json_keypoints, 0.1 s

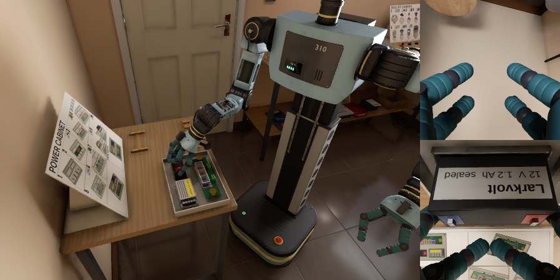R 540 -216 69, 55 -29 -79, 47 88 0, 90, tips 18 -51 131, 19 56 130, -19 8 125, -19 -9 126. L 423 412 151, 76 -13 -64, 17 99 0, 30, tips 19 23 131, 19 -23 131, -19 -24 131, -19 23 131. Base. Camera 935 346 733, -56 -53 -64, -70 71 2
{"right": {"points": [474.7, -181.0, 163.5, 514.5, -264.6, 69.5, 566.1, -167.3, 69.2], "thumb": [18.4, -50.6, 130.6], "index": [18.6, 55.8, 130.5], "middle": [-18.6, 7.5, 125.3], "ring": [-18.6, -8.7, 125.8]}, "left": {"points": [332.5, 427.2, 228.0, 427.4, 436.2, 150.9, 418.8, 386.8, 150.8], "thumb": [18.9, 23.2, 131.0], "index": [18.6, -23.2, 131.2], "middle": [-18.6, -23.8, 130.8], "ring": [-18.6, 23.3, 131.0]}, "base": [0.0, 0.0, 0.000]}

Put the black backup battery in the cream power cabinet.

{"right": {"points": [467.0, -176.4, 158.4, 515.2, -256.1, 68.9, 559.9, -171.8, 68.8], "thumb": [18.5, -34.2, 130.6], "index": [18.6, 29.2, 130.0], "middle": [-18.6, 27.0, 129.9], "ring": [-18.6, -28.2, 130.4]}, "left": {"points": [332.1, 427.1, 228.2, 427.0, 436.1, 151.2, 418.4, 386.7, 151.1], "thumb": [18.9, 23.4, 131.0], "index": [18.6, -22.7, 131.2], "middle": [-18.6, -24.1, 130.8], "ring": [-18.6, 23.0, 130.9]}}
